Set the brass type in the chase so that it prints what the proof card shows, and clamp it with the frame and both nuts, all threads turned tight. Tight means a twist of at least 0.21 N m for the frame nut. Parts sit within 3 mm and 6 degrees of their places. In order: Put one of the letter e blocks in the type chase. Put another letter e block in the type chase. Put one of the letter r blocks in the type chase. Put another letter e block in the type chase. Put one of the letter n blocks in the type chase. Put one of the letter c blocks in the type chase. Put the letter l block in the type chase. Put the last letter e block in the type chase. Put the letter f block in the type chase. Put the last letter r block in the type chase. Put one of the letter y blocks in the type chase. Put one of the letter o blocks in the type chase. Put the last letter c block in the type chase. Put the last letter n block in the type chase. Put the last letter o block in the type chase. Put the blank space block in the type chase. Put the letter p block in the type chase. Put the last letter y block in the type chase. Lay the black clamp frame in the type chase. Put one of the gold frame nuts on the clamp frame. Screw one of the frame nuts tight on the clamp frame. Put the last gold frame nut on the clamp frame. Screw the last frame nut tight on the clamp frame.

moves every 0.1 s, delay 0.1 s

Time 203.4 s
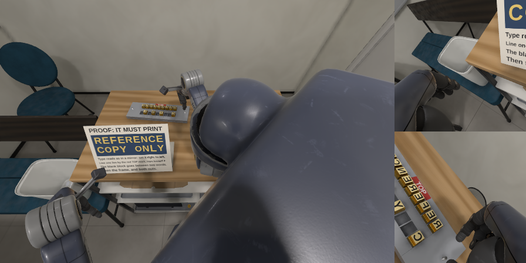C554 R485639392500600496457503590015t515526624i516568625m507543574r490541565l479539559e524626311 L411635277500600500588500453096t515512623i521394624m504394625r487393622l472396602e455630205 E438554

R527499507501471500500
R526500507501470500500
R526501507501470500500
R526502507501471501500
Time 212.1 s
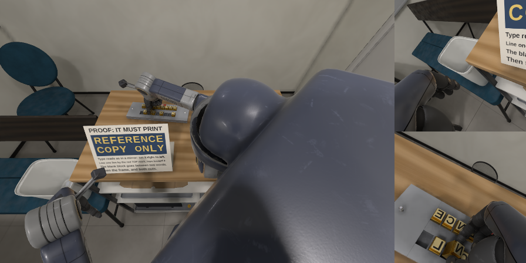C554 R440648391483598487508514599008t516530624i515564625m507544567r490542560l479540554e520599344 L411635277500600500588500453096t515512623i521394624m504394625r487393622l472396602e455630205 E438554

R494503497506500486500
R496502497504500491500
R498501498
R500501498
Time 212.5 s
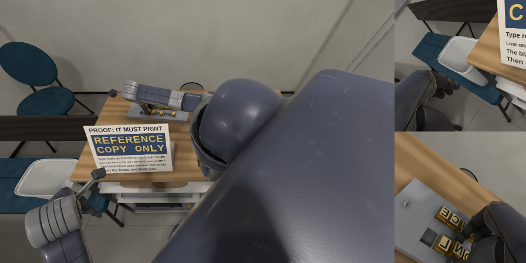C554 R438650391499600495509505599008t516530624i515564625m507544567r490542560l479540554e514597346 L411635276500600500588500453096t515512623i521394624m504394625r487393622l472396602e455630205 E438554

hold
hold
hold
Rt499503499i500498499
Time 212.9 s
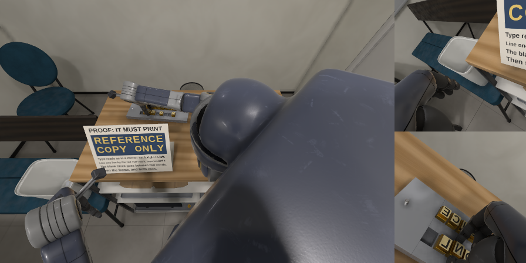C554 R438650391500600496509504600008t516530624i515564625m507544567r490542560l479540554e513597346 L411635277500600500588500453096t515512623i521394624m504394625r487393622l472396602e455630205 E438554

Rt500501500i500501500
Rt500498500i500502500
Rt500497500i500503500
Rt500496500i500504500
